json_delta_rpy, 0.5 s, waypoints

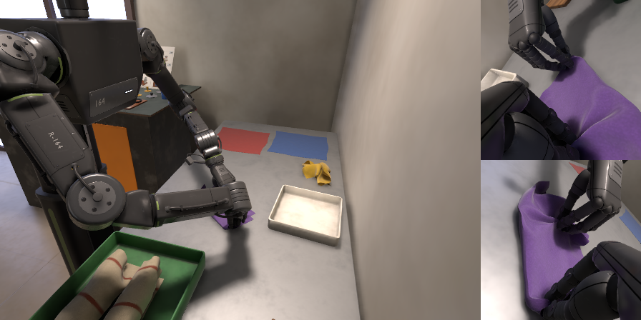R 453 -6 825, -1 5 -100, -24 97 5, 0, tips 12 31 106, 19 42 106, 2 40 106, -11 38 102, -24 40 92. L 388 101 828, 3 -2 -100, -82 58 -4, 0, tips 12 -28 105, 18 -40 105, 5 -41 106, -11 -39 103, -23 -40 92. Base. Camera 627 -608 1383, -21 85 -48, 97 26 3

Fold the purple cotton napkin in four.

{"right": {"position": {"x": 1.3, "y": -1.0, "z": -0.6}, "rotation": {"roll": 0.0, "pitch": 0.0, "yaw": 0.2}, "thumb": {"thumb_x": 3.6, "thumb_y": 30.2, "thumb_z": -13.6}, "index": {"index_x": -2.5, "index_y": -14.7, "index_z": -6.6}, "middle": {"middle_x": 2.6, "middle_y": -8.5, "middle_z": -4.7}, "ring": {"ring_x": 0.0, "ring_y": 0.8, "ring_z": -0.1}, "little": {"little_x": 0.1, "little_y": 0.6, "little_z": 0.0}}, "left": {"position": {"x": 0.2, "y": -1.0, "z": -1.0}, "rotation": {"roll": 0.1, "pitch": 0.0, "yaw": 0.1}, "thumb": {"thumb_x": 1.0, "thumb_y": -8.0, "thumb_z": -3.0}, "index": {"index_x": 0.0, "index_y": -4.0, "index_z": 0.0}, "middle": {"middle_x": -2.0, "middle_y": -7.0, "middle_z": -1.0}, "ring": {"ring_x": -1.0, "ring_y": -10.0, "ring_z": 1.0}, "little": {"little_x": -3.0, "little_y": -9.0, "little_z": 2.0}}, "base": {"forward": -0.1, "left": 0.0, "turn_left": 0.0}}
